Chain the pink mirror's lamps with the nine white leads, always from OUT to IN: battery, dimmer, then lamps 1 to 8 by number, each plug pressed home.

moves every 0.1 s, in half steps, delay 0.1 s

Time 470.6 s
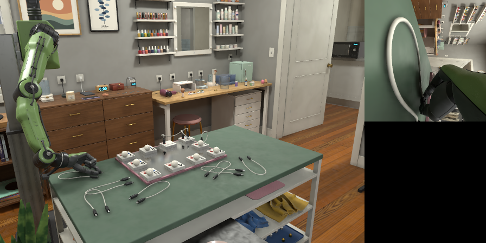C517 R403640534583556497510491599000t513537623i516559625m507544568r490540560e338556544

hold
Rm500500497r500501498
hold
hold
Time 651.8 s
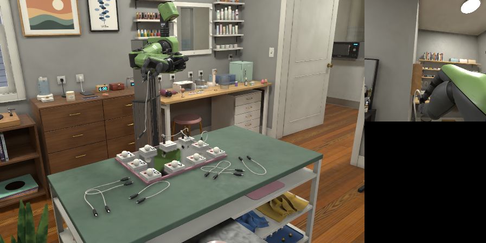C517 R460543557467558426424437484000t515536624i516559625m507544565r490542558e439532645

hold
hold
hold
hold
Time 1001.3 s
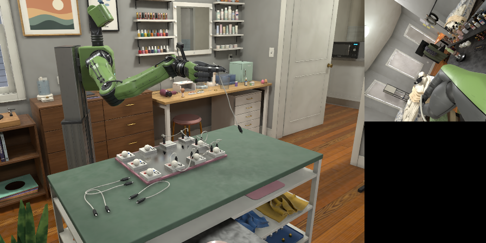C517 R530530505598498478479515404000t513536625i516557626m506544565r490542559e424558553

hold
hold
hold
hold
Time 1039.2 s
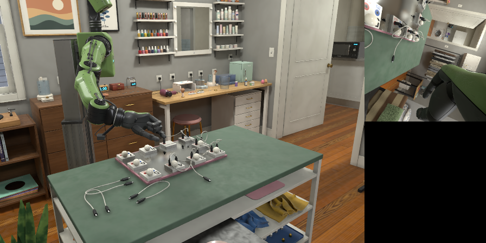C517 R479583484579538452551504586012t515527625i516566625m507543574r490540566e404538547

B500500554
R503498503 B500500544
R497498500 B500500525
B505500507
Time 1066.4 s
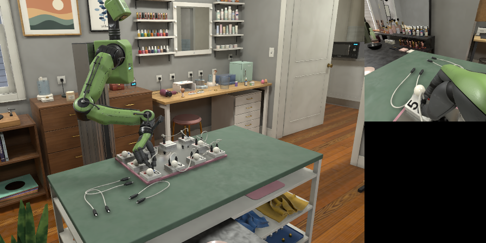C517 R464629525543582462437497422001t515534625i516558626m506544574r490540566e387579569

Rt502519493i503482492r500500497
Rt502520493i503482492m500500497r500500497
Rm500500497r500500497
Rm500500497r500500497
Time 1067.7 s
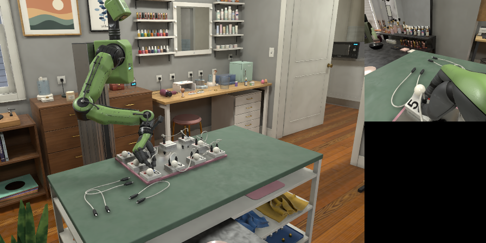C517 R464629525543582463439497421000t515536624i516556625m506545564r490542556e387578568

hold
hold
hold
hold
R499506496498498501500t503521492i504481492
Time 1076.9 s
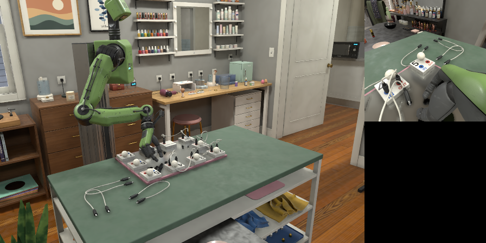C517 R468632554550585484452512413012t515528625i515565625m506543574r490540566e383587578

R481426487482506500500
R487440487484504500500
R494460492490502500500
R497480497
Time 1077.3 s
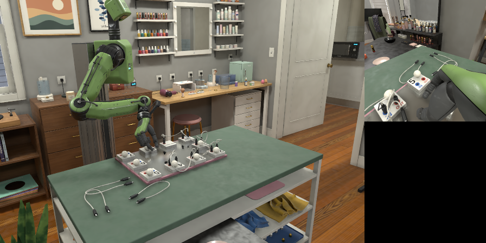C517 R464618551549583474450502414012t515528625i515565625m506543574r490540566e382578570

R499492498
R499498498498500501500
hold
B499500501
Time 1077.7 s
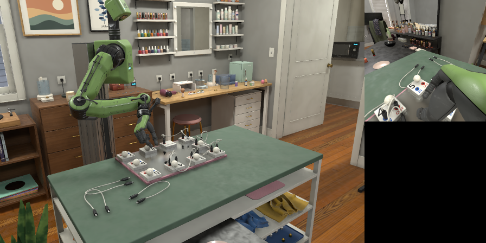C517 R463616550549583471449500414012t515528625i515565625m506543574r490540566e382577568

B490500508
B475500520
B461499529
R493496504 B457499532
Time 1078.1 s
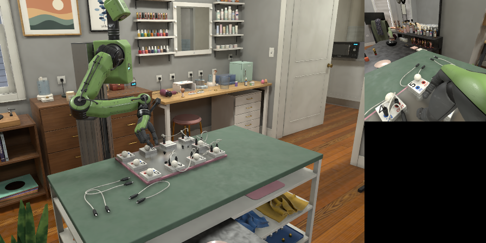C517 R464616553549583473452499412012t515528625i515565625m506543574r490540566e381577569

B463499527
B479500515
R509504498
hold
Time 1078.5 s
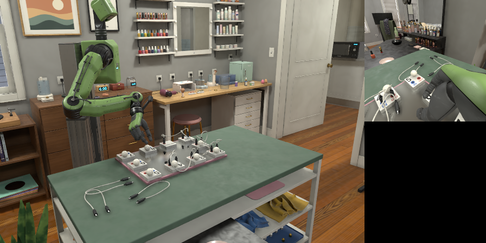C517 R456615560551583477459500409012t515528625i515565625m506543574r490540566e375577570

hold
hold
hold
hold
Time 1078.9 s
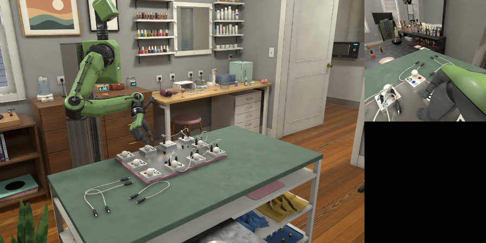C517 R458616560551583476458500409012t515528625i515565625m506543574r490540566e375577570

R503502500
hold
hold
hold
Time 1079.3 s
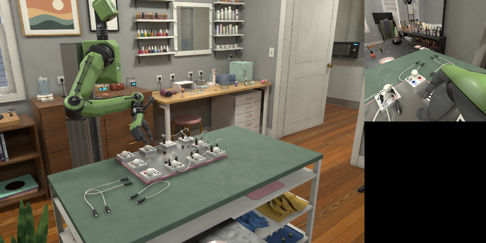C517 R458616560551583476458500409012t515528625i515565625m506543574r490540566e375577570

R500498500
R500486500e500486500
R500468500e500470500
R500454500e500456500
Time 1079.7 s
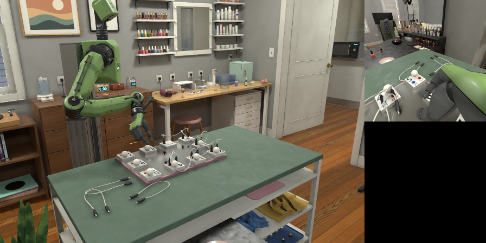C517 R458615560551583476458500409012t515528625i515565625m506543574r490540566e375576570

R500452500e500454500
R500458500e498456501
R500472500e498470501
hold
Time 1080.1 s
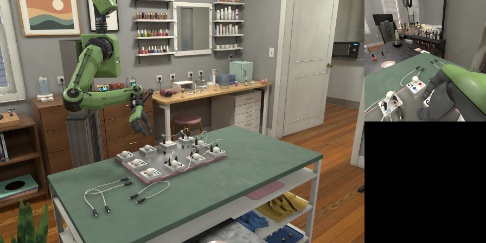C517 R458606560551583476458499409012t515528625i515565625m506543574r490540566e375567570

hold
hold
hold
R503508495497492513500
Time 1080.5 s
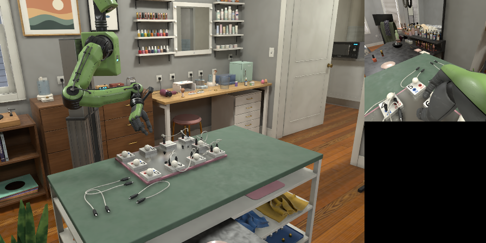C517 R458604560551583476458500409012t515528625i515565625m506543574r490540566e375566570

R507516486495482525500
R509518482494478534500
R509518482495478535500
R509518482495478535500
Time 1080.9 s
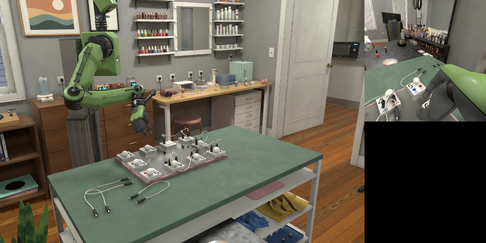C517 R458607558541589478468492406012t515528625i515565625m506543574r490540566e376567570

R507520481497478534500
R507520481498480535500
R510524481501482536500
R515528480504484536500
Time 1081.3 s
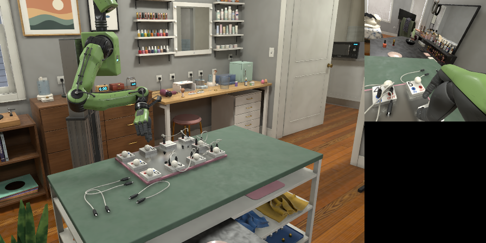C517 R459611554520596481486483402012t515528625i515565625m506543574r490540566e380570572

R516532479507488536500
R518534478511496535500
R519534476516506531500
R519532479518520524500
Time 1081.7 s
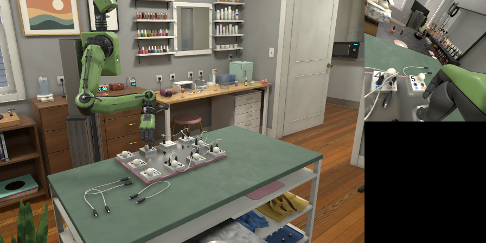C517 R461618550496599487498487401012t515528625i515565625m506543574r490540566e389576577

R516528482517530517500
R514522486513534510500
R512518490511536504500
R512516495510538502500
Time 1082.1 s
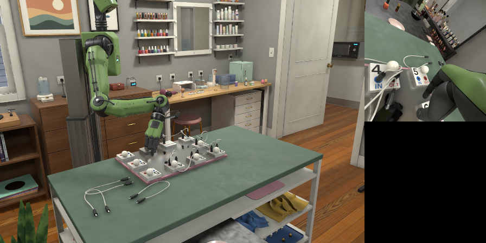C517 R465624546482598501481497402012t515528625i515565625m506543574r490540566e404579582

R512514495507540502500
R512512498506540501500
R512512498503540500500
R510510500502540499500
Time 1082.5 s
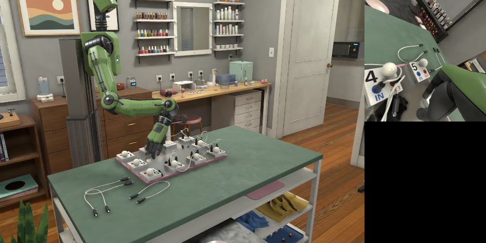C517 R467628546482598512454503411012t515528625i515565625m506543574r490540566e416577585

R512508498499540498500
R512506498499540498500
R511506501497540500500
R509506505497540500500
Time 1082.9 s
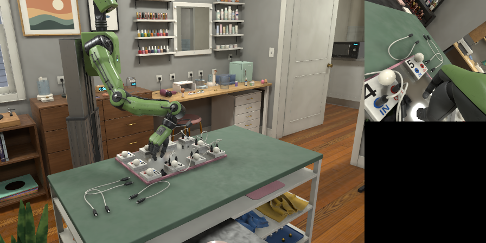C517 R470630546487598517431503428012t515528625i515565625m506543574r490540566e427573587

R506504508496540501500
R502504512494540502500
R500504516494538505500
R503506516495536504500
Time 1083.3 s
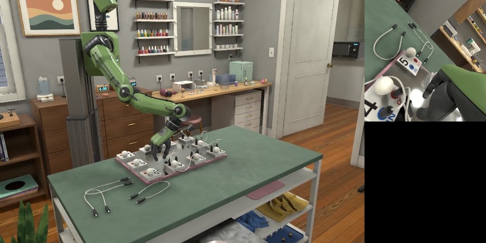C517 R471631547491598517413501451012t515528625i515565625m506543574r490540566e436567589

R508506516496532501500
R517512512496518495500
R525514505497506490500
R518510500498500491500
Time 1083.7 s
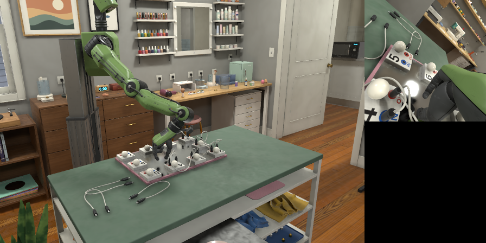C517 R473633550495599516405500470012t515528625i515565625m506543574r490540566e443561591

hold
hold
R502500499
hold
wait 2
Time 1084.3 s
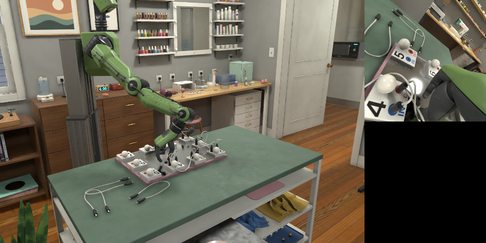C517 R476634550499599515405503470012t515528625i515565625m506543574r490540566e445560591

hold
R500500500500500500500
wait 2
R502502493499500496500t501501500
R505504488498500494500
R507504486496500493500t501506499i501495499m500500499r500500499
R507504486498498494500t500501500i499500500m500501500r500500501
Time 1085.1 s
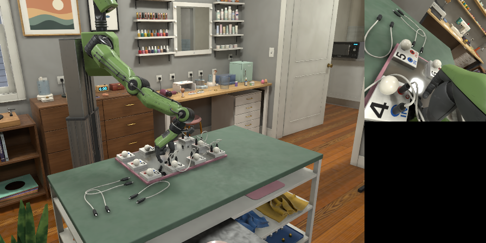C517 R477634549501599514405505470011t515528625i515565625m506543574r490540566e445559591

R505502491498498494500t500505499i500496499m500500499r500500499
R504502492t499498500i499501500m500500501r500500501
hold
R502500499499500498500
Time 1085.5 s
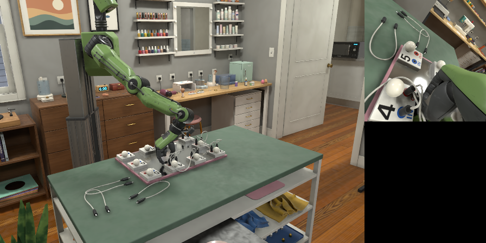C517 R478635546504599513405508469006t515532624i515563625m506543574r490540566e445558590

hold
hold
hold
Rt500504500i500498500
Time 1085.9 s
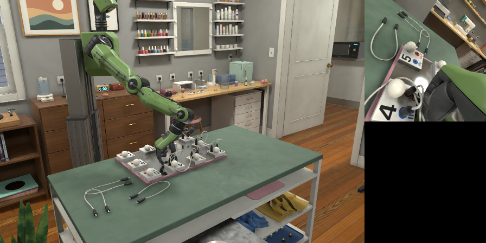C517 R478635546505599512405508469009t515529624i515564625m506543574r490540567e445558590

Ri500497500
Rt500504500i500497500
Rt500504500i500497500
Ri500496500
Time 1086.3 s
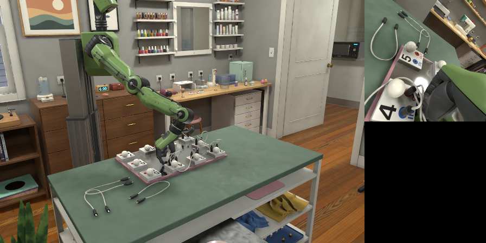C517 R478635546505599512405508469004t515533624i515562625m506543574r490540567e445558590

Rt500504500
Rt501500500i500499500
Rt501505499i501495499m500500499r500500499
Rt501510497i502490497m500500497r500500497
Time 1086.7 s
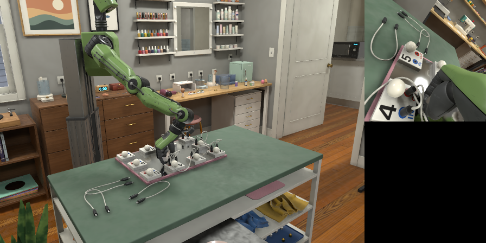C517 R478635546505599512405508469001t515535625i516560626m506543575r490540567e445558590

Rt501512496i502488496
Rt501512496m500500497r500500497
Rm500500497r500500497
Rm500500497r500500497
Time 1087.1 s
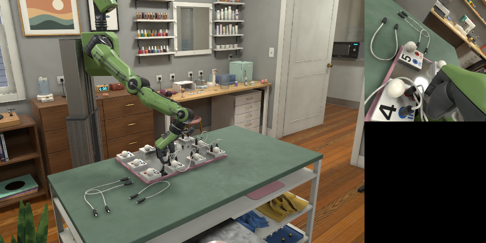C517 R478635546505599512405508469000t515537624i516558625m506544571r490540563e445558590

Rm500500497r500500497
hold
Rm500500497r500501497
hold
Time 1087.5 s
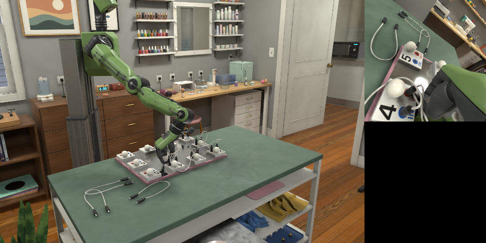C517 R478635546505599512405508469000t515537624i516558625m507544568r490540560e445558590

Rm500500497r500501498
R498498501
R495494504503502503500m500501497r500501499
R489488506502502506500
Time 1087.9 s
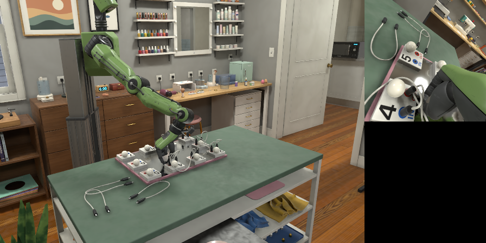C517 R478635546505599512405508469000t515537624i516558625m507544565r490541557e445558590

R481480508502502512500
R471478509503502516500r500501499
R477486506502500512500
R490494503
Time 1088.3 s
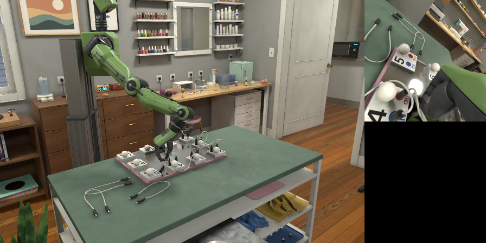C517 R474632548497599514404502470000t515537624i516558625m507545563r490542556e443560590

hold
hold
hold
hold
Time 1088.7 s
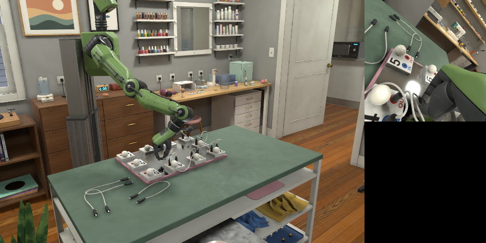C517 R473631548495599514405500470000t515537624i516558625m507545563r490543556e442562590

R497494490502486499500
R495486478503472497500
R491482471503464497500
R490480472500464497500t501510497i502490497
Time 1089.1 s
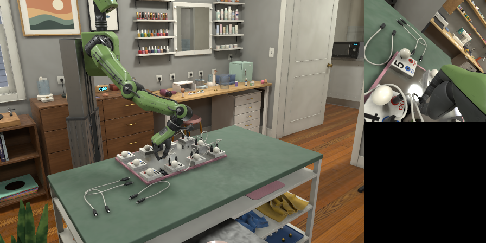C517 R472629545494599515409501458000t515537624i516558625m507545563r490543556e439564589

R488480476497464497500
R489478478495464497500i501490497
R488474476489466496500
R488470476484470493500
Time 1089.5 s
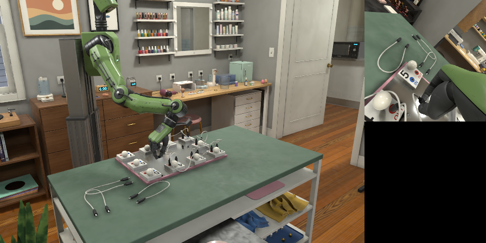C517 R470625540492599511423501437000t515536624i516558626m507545563r490543556e429570585

R487466475478476489500
R488466476474482488500
R490470475472492482500
R491474476472500479500
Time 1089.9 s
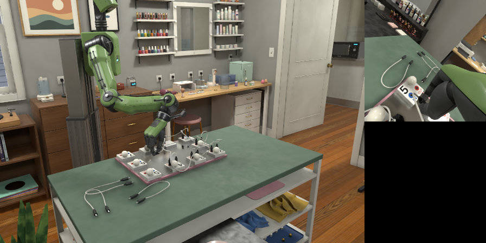C517 R468618534499600493434495425000t515536624i516558626m507545563r490543556e416573581

R492476478474506478500
R493478479477510475500
R496482483478514474500
R497484481481516474500
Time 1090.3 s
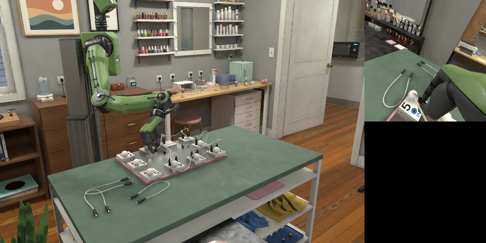C517 R467614529515596474429492430000t515536624i516558626m507545563r490543556e407573577

R496486483481518474500
R493486482483518473500
R493486485484520474500
R494488487485518476500
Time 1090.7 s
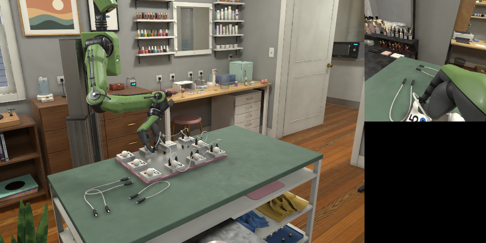C517 R466610525528587460420498440000t515536624i516558626m507545563r490543556e402572575

R498492491492512484500
R499496496
hold
hold
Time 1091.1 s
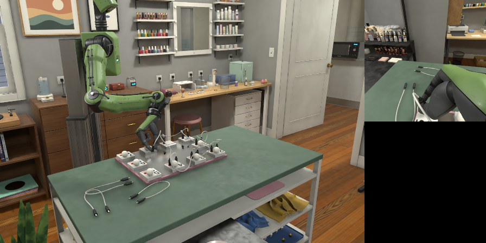C517 R466609523533582453416503446000t515536624i516558626m507545563r490543556e400571573

hold
R498504501
R500518500e500516500
R500536500e500534500
R501546502e500546500
R501546502e500546500
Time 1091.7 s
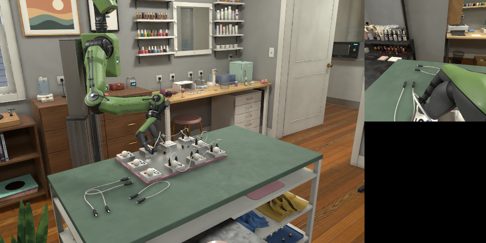C517 R466612523533582453416503446000t515536624i516558626m507545563r490543556e400574574

R501536502e499540498
R500520500e500524497
hold
hold
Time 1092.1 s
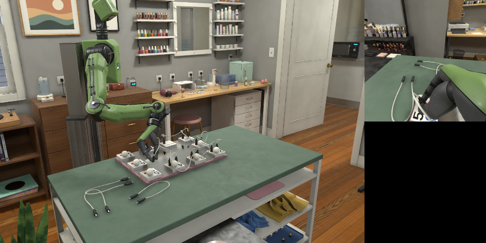C517 R466620523533582453416503446000t515536624i516558626m507545563r490543556e400582574

hold
hold
R498518504498488501500
R498532504498478501500
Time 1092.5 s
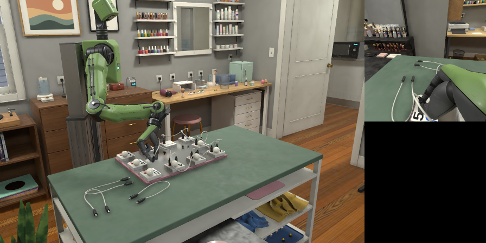C517 R466620523533582453416503446000t515536624i516558626m507545563r490543556e400582574

R497536503498476501500i502491497
R498528501500482500500t501509497
R501524502500486500500
R501518502500490500500i501491497
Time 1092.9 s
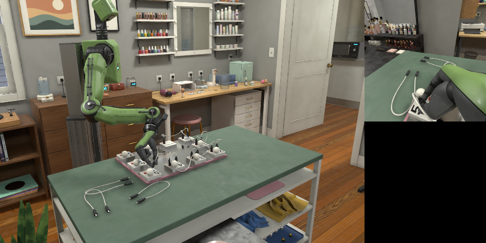C517 R466627523539582458425502434000t515536624i516558626m507545563r490543556e394583573

R500510503500494500500
hold
hold
R502500499
hold
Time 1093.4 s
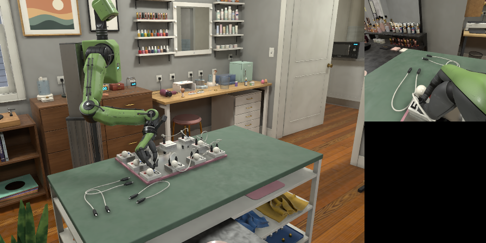C517 R466629524541582460428502431000t515536624i516558625m507545563r490543556e393583574

R500500500
hold
hold
hold
R498500501
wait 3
Rt501509498
R502500499t501508498i501492498
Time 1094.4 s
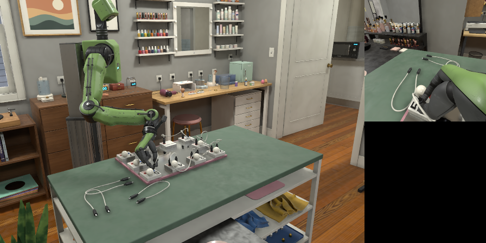C517 R466629524541582460428502431000t515536624i516558625m507545563r490543556e392583573

R502502499500498500500m500500501
R502504499r500500501
R500504500500498500500
R498504501500498500500
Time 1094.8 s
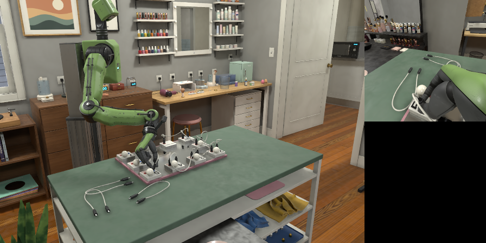C517 R466629523541582460428502430000t515536624i516558626m507545563r490543556e392583573

R497504503
R495502504
R494502505m500500501
R494502505501502502500
